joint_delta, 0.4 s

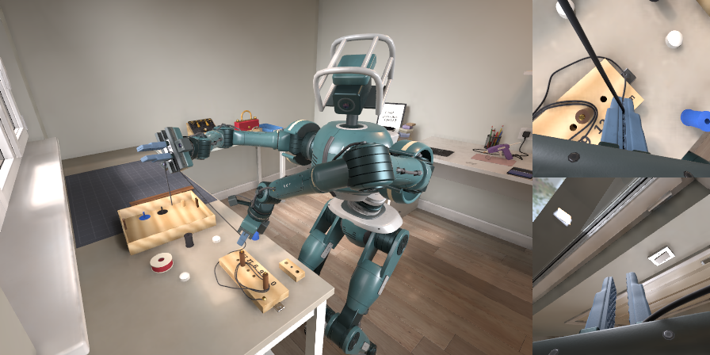R joints 96 43 -85 95 -7 -22 -146, 661 -98 421, 84 50 21, -6 47 -88, 14. L joints 112 10 -120 105 85 -38 44, 440 -77 85, 27 -39 -88, -82 -57 0, 1. Torso joints 289. Base. Camera 789 539 604, -55 -74 -39, -80 60 -3

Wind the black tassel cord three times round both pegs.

R435487525530435461515500 L497638431622384536525499 B500500500
